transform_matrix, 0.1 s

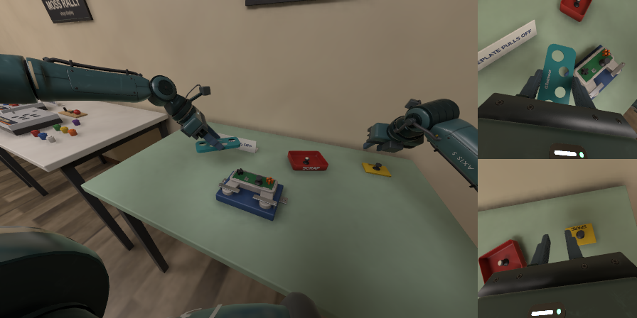R 706 -267 107, 66 0 -75, -1 -100 -1, 30. L 528 237 134, 35 -52 -78, -83 -55 0, 56. Base. Head 18 35. Camera 113 27 390, 77 25 -58, 31 -95 0
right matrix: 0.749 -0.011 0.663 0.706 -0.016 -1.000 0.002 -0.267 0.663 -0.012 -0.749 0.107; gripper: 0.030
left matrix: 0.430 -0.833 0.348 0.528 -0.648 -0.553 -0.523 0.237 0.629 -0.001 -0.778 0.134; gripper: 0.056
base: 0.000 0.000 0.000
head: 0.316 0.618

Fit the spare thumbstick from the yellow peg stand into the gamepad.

right matrix: 0.747 -0.063 0.662 0.709 -0.056 -0.998 -0.033 -0.308 0.663 -0.012 -0.749 0.095
left matrix: 0.430 -0.833 0.348 0.528 -0.648 -0.553 -0.523 0.237 0.628 -0.001 -0.778 0.134; gripper: 0.047
